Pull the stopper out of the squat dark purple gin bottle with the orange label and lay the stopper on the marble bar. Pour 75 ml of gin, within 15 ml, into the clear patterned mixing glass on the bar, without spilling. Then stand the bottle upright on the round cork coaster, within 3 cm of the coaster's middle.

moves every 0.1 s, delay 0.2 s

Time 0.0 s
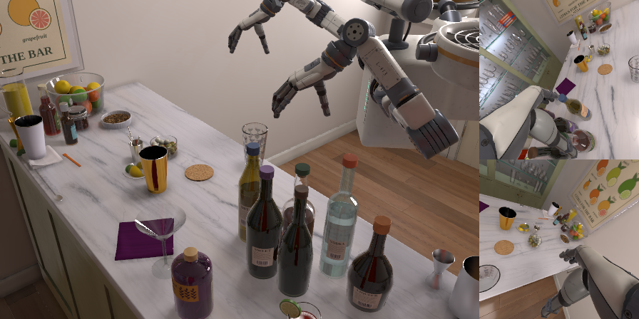C532 R509626625500600500400500509096t515488623i521606624m504606625r487607622l472604602e573608669 L538620496499600500600501492096t515512623i521394624m504394625r487393622l472396602e600614456

hold
R500497500 L500497500
R500490500e500491500 L500490500e500490500
R500482500e500482500 L500482500e500482500
R500477500e500477500 L500477500e500477500
R500478500e500478500 L500478500e500477500
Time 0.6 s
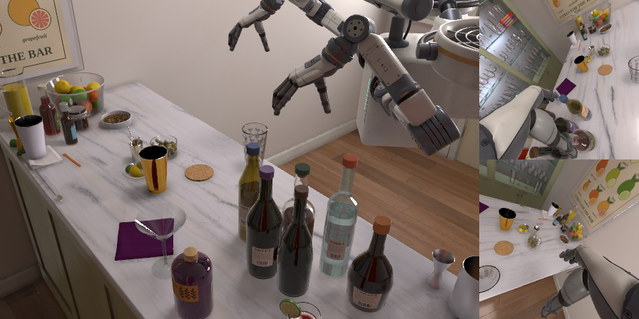C532 R509621625500600500400500509096t515488623i521606624m504606625r487607622l472604602e573603669 L538616496499600500600501492096t515512623i521394624m504394625r487393622l472396602e601610456

R500481500e501480501 L500481500e499481500
R500489500e501486501 L500488500e499488500
hold
hold
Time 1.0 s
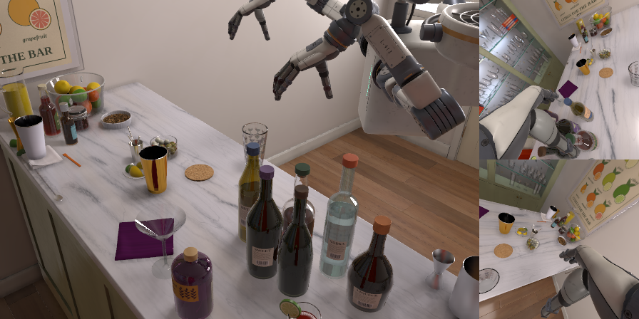C532 R509613625500600500400500509096t515488623i521606624m504606625r487607622l472604602e573595670 L538608496499600500600501492096t515512623i521394624m504394625r487393622l472396602e600602456

L500500500
hold
hold
Lt500501500i500499500
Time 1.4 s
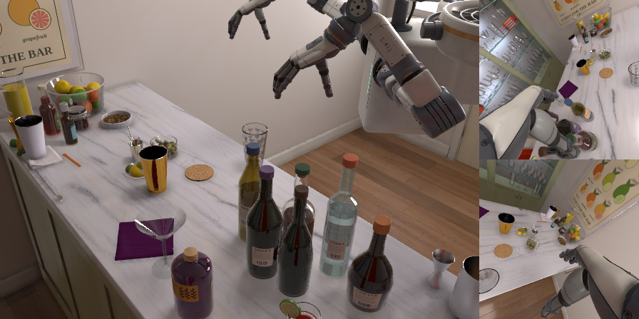C532 R509613625500600500400500509096t515488623i521606624m504606625r487607622l472604602e573595670 L538608496499600500600501492096t515512623i521394624m504394625r487393622l472396602e600602456

Lt500506498i500493497m500496498r500499499
Lt500514493i500484491m500489494r500492496l500496497
Lt502520487i500479485m500481487r500484490l499489492
Lt502518486i500483487m500481486r500482488l499485488
Lt497510490i500490490m500488490r500489491l498485486
Lt498504496i500495495m500494495r500493494
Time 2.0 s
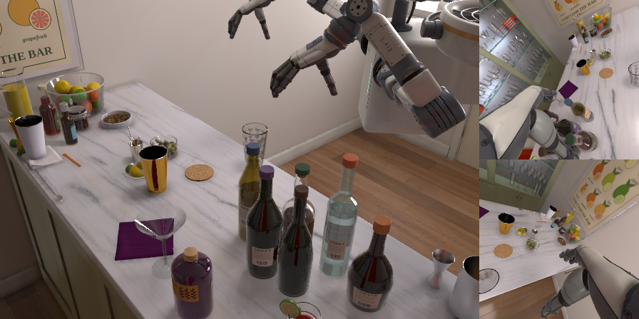C532 R509613625500600500400500509096t515488623i521606624m504606625r487607622l472604602e573595670 L538608496499600500600501492096t516529614i521377615m504379616r487381615l472389598e600602456

Lt499501498r500494495
Li500499499r500496496l499497496
Rm500499500 Ll499497496
Ri498500500m500488501r500494501l500499500
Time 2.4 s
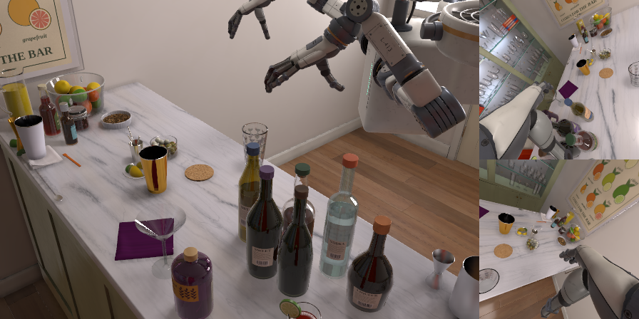C532 R509613625500600500400500509096t515488623i521606624m504606625r487607622l472604602e573595670 L538608496499600500600501492096t515536607i521370608m504370609r487370606l471380589e600602456

Ri496500500m500457488r500467498l502482507 Ll499497496
Ri495500500m502442464r502439474l505451500
Rm502458455r502446453l507438474 Ll499497496
Ri498500500m502482467r504471452l505458454
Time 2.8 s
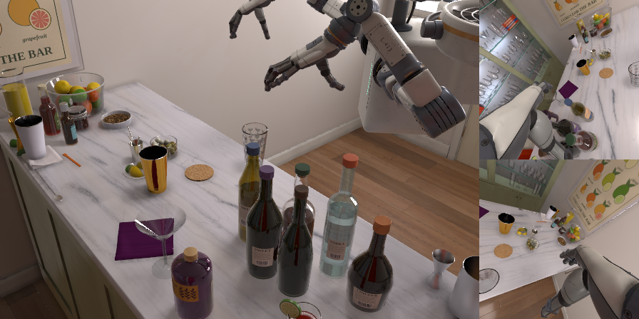C532 R509613625500600500400500509087t515488623i518605624m504574620r487583622l473592607e573595670 L538608496499600500600501492096t515536606i521370607m504370608r487370604l470379588e600602456

Rm501496486r502494474l504485462 Ll499497496
Rm500498493r500499492l500501482 Ll499497496
Rr500500495l501501493
Rm500500497 L499500499l499497496
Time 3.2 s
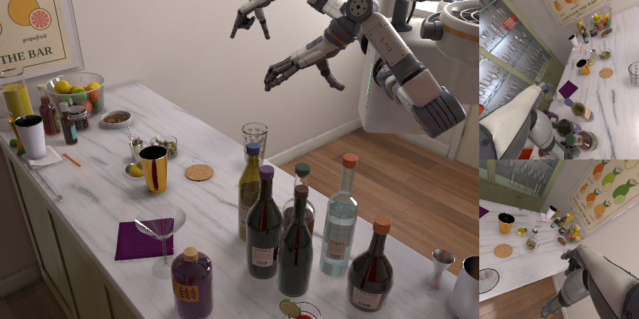C532 R509613625500600500400500509072t515488623i515605624m506544578r490540570l479538564e573595670 L538608496499600500600501492096t515536606i521370607m504370608r487370604l470378588e600602456

Rr500500498l500500498 L499500495501498502500l499497496e506501500
Rr500501499 L498501490502496504500t500499501i500501500m500501500r500501501l499498497e519500500
L497501482504494507500e535498502
L495501475506492509500t500499501i500502501r500502502l500499499e542500504
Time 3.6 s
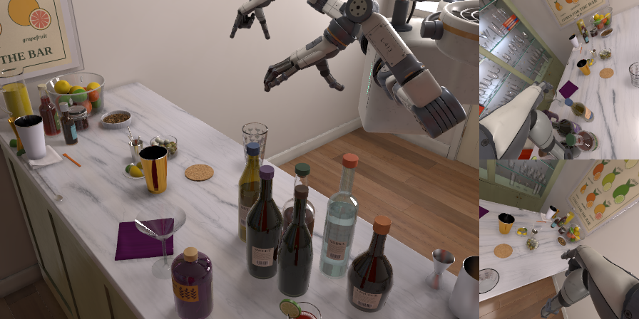C532 R509613625500600500400500509072t515488623i515606624m506544575r490540567l479539559e573595670 L538608494497600501600503494096t515536606i521370607m504370608r487370604l470378587e604602456

L494501469507490512500t500496504i500503503m500501501e542506506
L494502467507489513500t500499501i500500501m500499500r500502502l500499499e537509508
L493503467507489513500t500493505i500503502m500502501r500501501e533512508
L493503466507488513500t500499500i500501501m500500501r500501502l500501501
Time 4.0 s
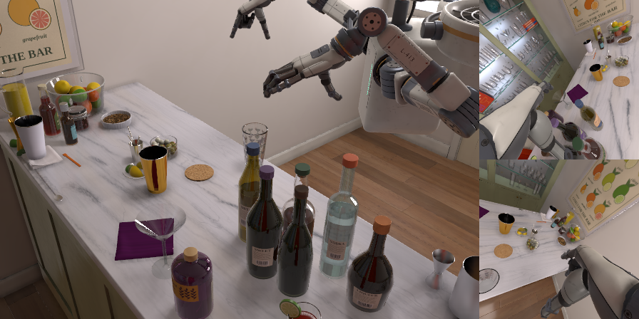C532 R509613625500600500400500509072t515488623i515606624m506544575r490540566l478539559e573595670 L535608483482598508598518507096t515534609i521373609m504371609r487372606l470377586e621604459

L493502467507488513500t500495503i500504502m500502501r500501501
L493502466507488513500t500501500i500499500m500499500r500502502l501501502
L493503467507489513500t500496503i500502502m500502501
L493503467507489513500t500503499m500503503r500502502l501502502
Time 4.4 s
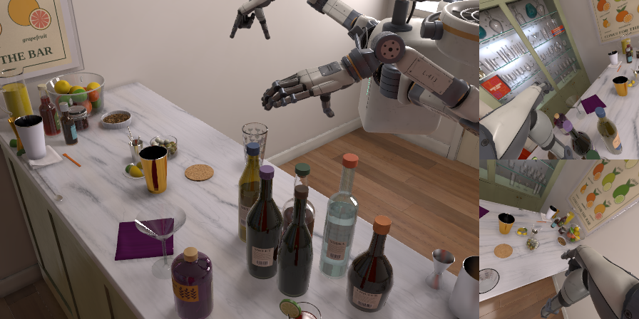C532 R509613625500600500400500509072t515488623i515606624m506544575r490540566l478539559e573595670 L532609469461591514590534527096t515530611i521375611m504372610r487373608l470378587e632608462

L493503466507488513500t500499501i500502501m500501501
L493503466507488513500t500493504i500505502m500503501r500502501l500500501
L493503467507488513500t500499501i500501500m500501500l500499499
L493503467507488513500t500497502i500503502m500502501r500502501l500500499e500511501
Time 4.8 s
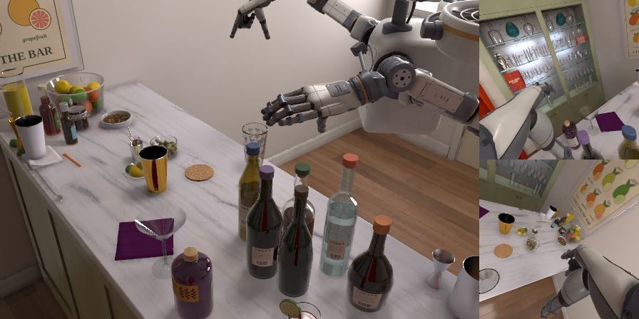C532 R509613625500600500400500509072t515488623i515606624m506544575r490540566l478539559e573595670 L528610454442580514576547545096t515530612i521377612m504374612r488375610l471382591e636612465

L493503468507489513500t500505497i500499501m500501502l500500501e499510500
L493503467507489513500t500501500i500501502m500503504r500502502l500501501e497509499
L493503467507488512500i500499499m500499500e495510498
L492503468507488512500t500493504i500504501m500501500r500502502l500502502e491517497
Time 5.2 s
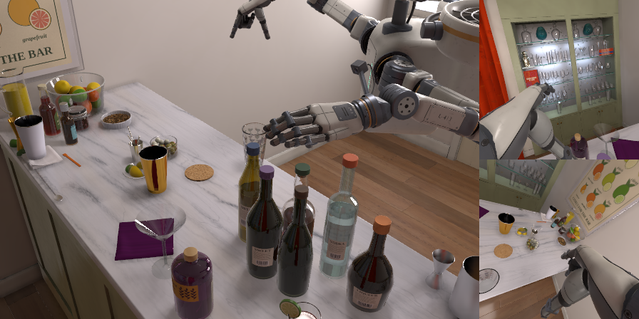C532 R509613625500600500400500509072t515488623i515606624m506544575r490540566l478539559e573595670 L525611439425565511556554562096t515528613i521378614m504376613r488377611l471381590e636616465

L492503468507488513500t499500500i500501501m500503502
L491503468507488512500t500499500i500500501m500502501r500502501l501502502
L487504471508489510500t500492503i500504502m500503501
L482505475510489507500t500498501i500501501m500501501r500502501l500501501
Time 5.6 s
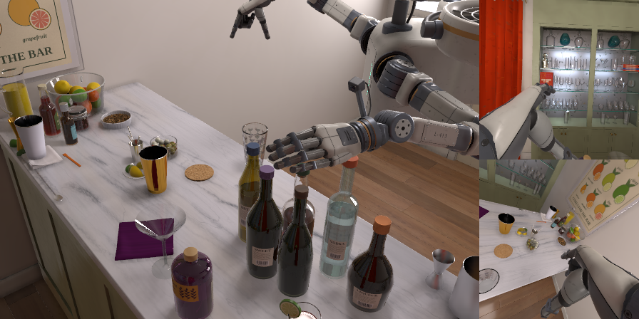C532 R509613625500600500400500509072t515488623i515606624m506544575r490540566l478539559e573595670 L521612425413549503534556576096t515525615i521380615m504378615r488379613l471383592e631625463

L476506480511489504500t500495502i500503501m500502501l500501501
L470508485513490500500t500504499i500500501m500501502r500502502l500502502
L466509489515491497500t500500501i501500500m500499500
L462509491516491495500t500493503i500503502m500502501r500502502l500502502
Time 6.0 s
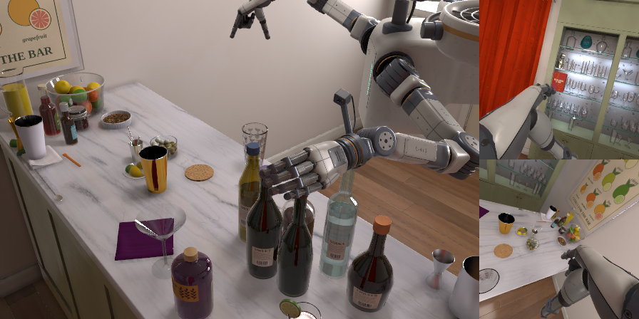C532 R509613625500600500400500509072t515488623i515606624m506544575r490540566l478539559e573595670 L512614414409541496516545588096t515521617i521383616m504380616r488381614l472385594e617630460

L462510492515492494500t500500501i500502502m500504503
L461510492516492494500t501500500i500503502r500502501l500502501
L461511492516491494500t500501500i500499500m500499500l500501501
L463512494515491494500t500492503i500504502m500501500r500502501l500501501
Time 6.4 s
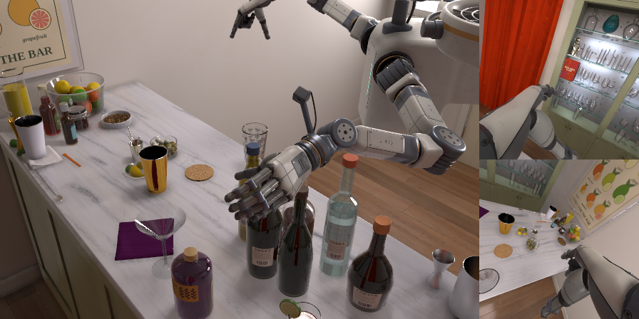C532 R509613625500600500400500509072t515488623i515606624m506544575r490540566l478539559e573595670 L496618410412548495507523597096t515520619i521384618m504383619r488383616l472387596e600618456

L467515497514490493500t499500500i500502501m500503502
L471520504512489493500t500495501i500504501m500503501
L477527513509487493500t500504498i500499500m500502501
L485533520506485493500t500497501i500502501
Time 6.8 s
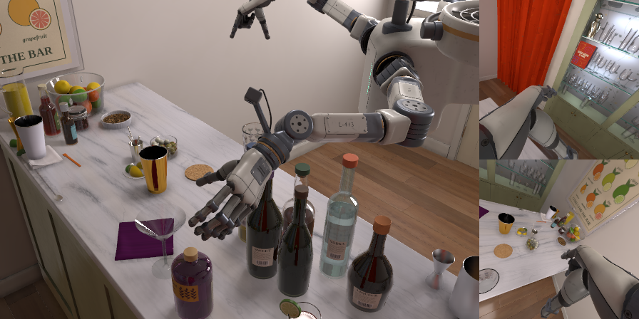C532 R509613625500600501400500509072t515488623i515606624m506544575r490540566l478539559e573595670 L479625408418557494492499600096t515517620i521388620m504385620r488385617l472388597e581604459

L492538526503484492500t500489504i500506503m500503501e474504512
L496541530501484491500t500503499i500499500m500500501
L496541531500484492500i500497499
L496538529500484493500
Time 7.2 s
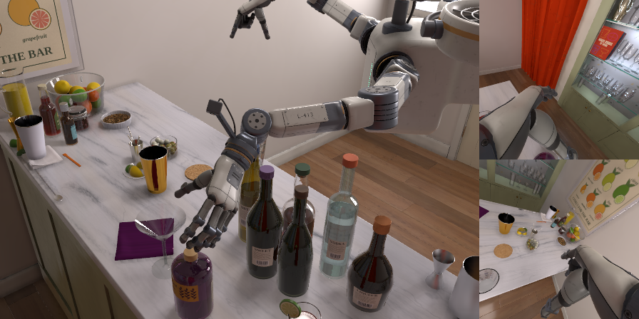C532 R509613625500600501400500509072t515488623i515606624m506544575r490540566l478539559e573595670 L475639416427565482472495596096t515511622i521391622m504387621r488386617l472389597e568604465

L497535525501486493500
L498528521501489494500
L498518514501493496500
L499510507500496497500
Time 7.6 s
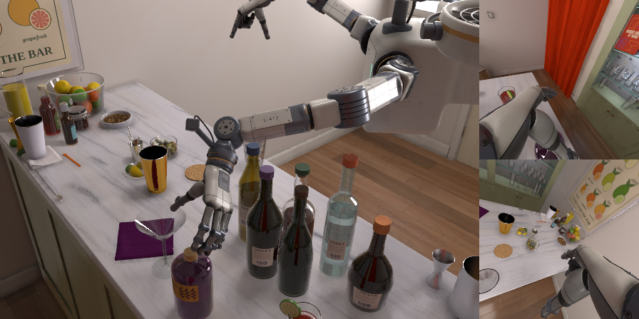C532 R509613625500600500400500509072t515488623i515606624m506544575r490540566l478539559e573595670 L474655428439572467451499587096t515520619i521387620m504386621r488386617l472389597e555607474

hold
L500500501
hold
L500500500
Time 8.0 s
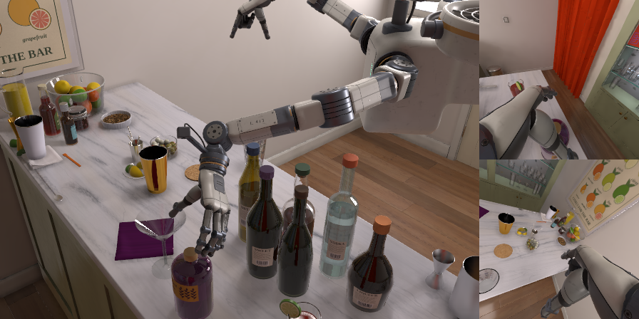C532 R509613625500600500400500509072t515488623i515606624m506544575r490540566l478539559e573595670 L474659431444574464446501584096t515520619i521387620m504386621r488386617l472389597e552609477

hold
hold
L500505500500499500500t500499500m500501500
L501511499500498500500r500502501l500502501
L502519499500496500500t500495502i500503501m500502500
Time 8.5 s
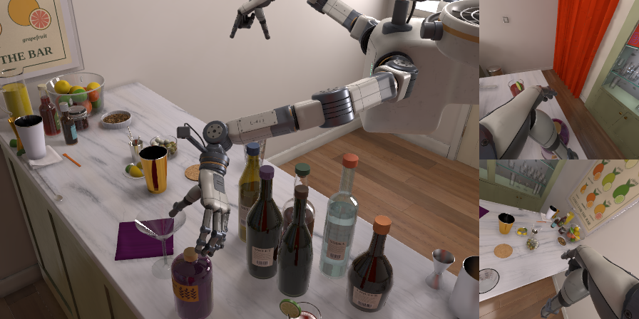C532 R509613625500600500400500509072t515488623i515606624m506544575r490540566l478539559e573595670 L474660431444574463446501584096t515520619i521387620m504386621r488386617l472389597e552609477

L503526499500494500500t500498502i500503502m500503502r500503502l500502502
L503530499500495500500t500494502i500504502m500502501
L502531499500496500500t500500501i500502501m500502502r500502501l500502501
L502530499t500497501i500502501m500501500
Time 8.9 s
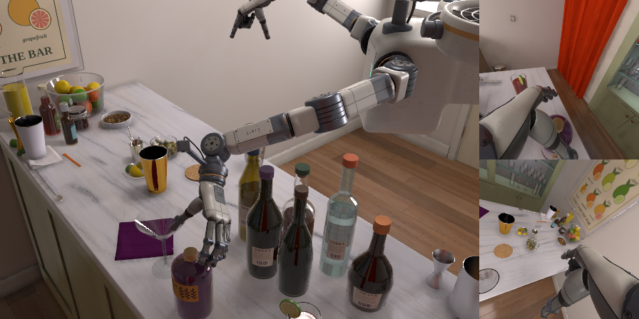C532 R509613625500600500400500509072t515488623i515606624m506544575r490540566l478539559e573595670 L475670430447574460440501580096t515516621i521390622m504389622r488388619l472391599e549616481

L501528499500501500500t500491503i500505502m500503501r500501501l500501501
L501526499501503500500t500498500i500501500m500501500
L501524500501503500500t500494502i500503501m500503501
L500517500500502500500t500503499i500499500m500499500
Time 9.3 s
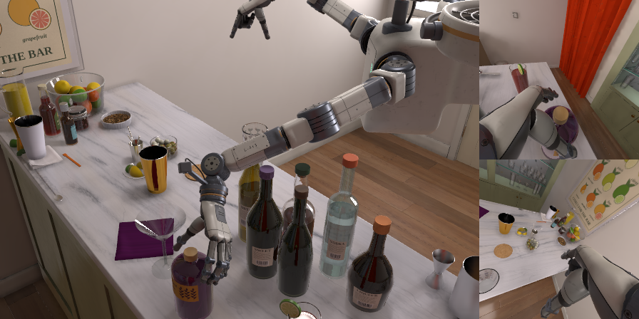C532 R509613625500600500400500509072t515488623i515606624m506544575r490540566l478539559e573595670 L476682429447575460441500580096t515509623i521394623m504391623r488390620l472392600e547624485

L500511500500502500500t500496501i500502501m500501500
Lt500490502i500505502m500502501
Lt500506499i500497499m500499501
Lt500509497
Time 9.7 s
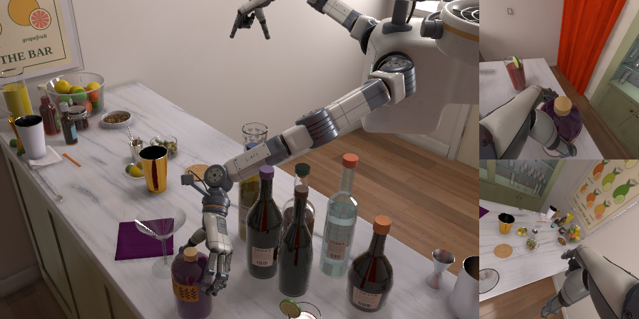C532 R509613625500600500400500509072t515488623i515606624m506544575r490540566l478539559e573595670 L476688430445575462443500582096t515507623i521396624m504392624r488390620l472393600e547627487

Lt500508498i500509501m500504501r500508501l500506504
L500501500t500502499i500510502m500513501r500514501l500511506
Lt500501500r500511501
Li500513500m500512500r500513500l500506503
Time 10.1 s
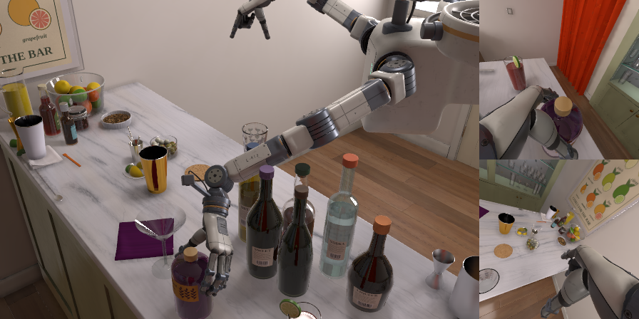C532 R509613625500600500400500509072t515488623i515606624m506544575r490540566l478539559e573595670 L476688429446575462443500582096t515516621i521402625m504397625r488398621l472399604e547627487

Li500513500m500512500r500512500l500507503
Lt500495502i500501500m500501500r499505500l501505502
Lt500484504i500502501m500499500
Lt500470506i500509501m500502500r500500501
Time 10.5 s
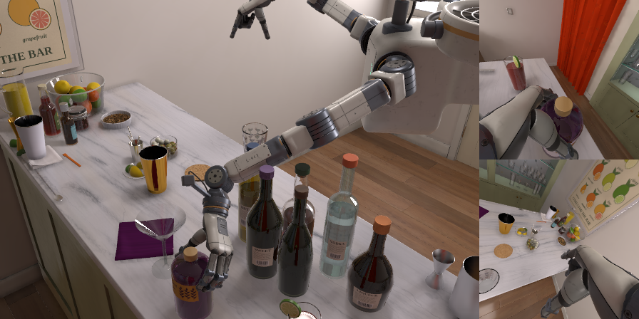C532 R509613625500600500400500509072t515488623i515606624m506544575r490540566l478539559e573595670 L476688429446575462443500582093t515517621i521409625m504408625r488411621l472408608e547627487

Lt500466505i500518501m500509500r501505500
Lt500473503m500511500
L501500498t500470503i499524499m500516499l500504501
L500499498
